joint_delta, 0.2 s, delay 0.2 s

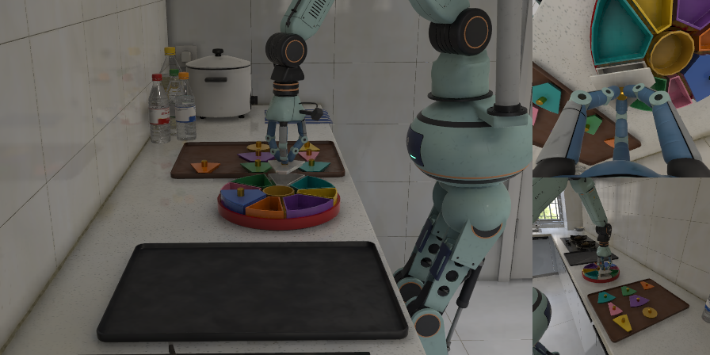R joints -26 39 102 -4 34 9, 449 228 96, 1 0 -100, 94 35 1, 9, tips 0 -11 145, 10 6 146, -12 8 146. Torso joints 315. Base. Camera 495 1697 514, 0 -95 -30, -100 0 -1

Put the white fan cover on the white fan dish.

R500506503497488503517t500525483i467483471m533482472 B500500500
